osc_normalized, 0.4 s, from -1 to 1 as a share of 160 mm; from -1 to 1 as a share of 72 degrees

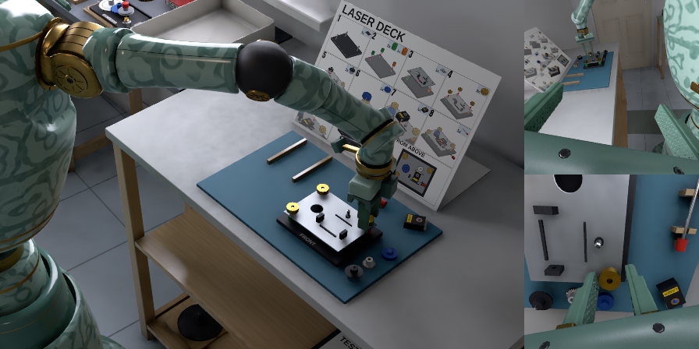R 228 -720 59, 0 0 -100, 97 -23 0, 33. L 392 42 256, -40 -89 -22, -80 45 -39, 110. Base. Camera -965 -903 1195, 72 24 -65, 32 -95 0

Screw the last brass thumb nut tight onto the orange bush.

[0.000, 0.000, 0.000, 0.005, 0.002, 0.710, 0.40, 0.000, 0.000, 0.000, 0.000, 0.000, 0.000, -1.00, 0.000, 0.000, 0.000]
